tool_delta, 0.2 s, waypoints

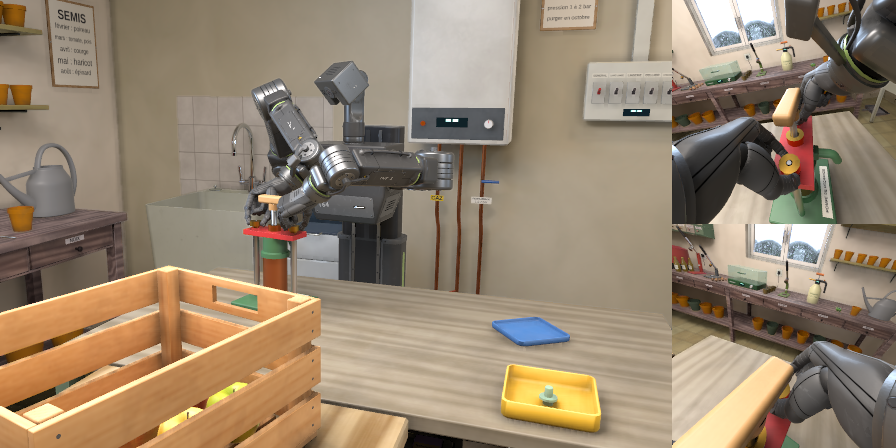R -183 263 1344, -20 87 -46, -93 -2 36, 13, tips 12 22 104, 13 57 105, 6 37 53, -9 36 47, -18 35 43. L -92 263 1285, -2 87 50, 100 2 -1, 13, tips 12 -22 104, 12 -58 106, 6 -38 53, -9 -36 47, -18 -35 43. Base. Camera 1302, 0 20 98, 100 -1 0

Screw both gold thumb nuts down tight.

R500500501507500488503t500498500i500501500m500499501r500500500l501499501 L500501500507500488503t500502500i500499500m500500500r501501501l501501500 B500500500
